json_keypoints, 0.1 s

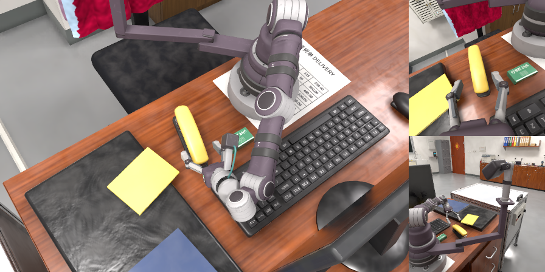R 231 -119 76, -72 -43 -54, -51 86 0, 58. Camera 584 -110 781, -48 -1 -87, -15 99 7
{"arm": {"points": [317.7, -68.0, 141.1, 250.7, -152.7, 75.7, 211.1, -85.8, 75.9]}}

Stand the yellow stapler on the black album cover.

{"arm": {"points": [315.7, -68.6, 136.2, 248.7, -153.2, 70.8, 209.2, -86.2, 70.9]}}
